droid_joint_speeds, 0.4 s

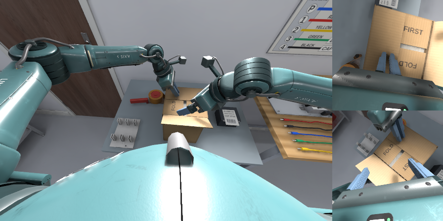R joints 78 48 -80 133 -114 68 36, 394 -61 358, 36 44 -83, 77 -64 -1, 110. L joints 88 21 -99 78 -72 57 -42, 521 -11 284, -1 -47 -88, -100 3 -1, 10. Torso joints 482. Base. Head 5 52. Camera 103 6 683, 61 5 -79, 8 -100 0

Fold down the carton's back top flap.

[0.04, 0.13, 0.08, -0.14, 0.81, -0.10, -1.37, 0.00, 0.00, -0.01, 0.01, -0.04, 0.01, 0.01, -0.02, 1.00, 0.000, 0.000, 0.000, 0.000, 0.00, 0.00]
